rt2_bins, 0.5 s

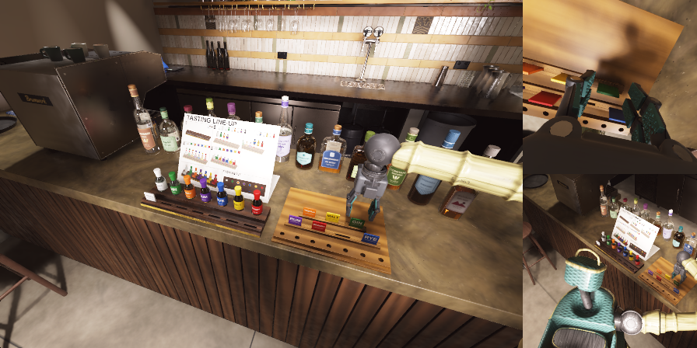R 555 -482 83, 0 0 -100, -57 -82 0, 58. Base. Head -16 36. Camera 134 -25 618, 78 -22 -59, -27 -96 0

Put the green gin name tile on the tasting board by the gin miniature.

0 128 127 106 128 128 128 123 128 128 128 128 128
